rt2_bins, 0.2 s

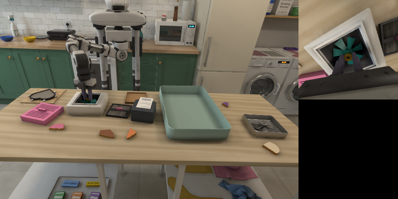R 747 -197 65, 0 0 -100, 40 92 0, 24. Base. Camera 1665 -6 567, -85 16 -50, 16 99 3

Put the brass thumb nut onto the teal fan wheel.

0 128 128 128 128 127 45 255 128 128 128
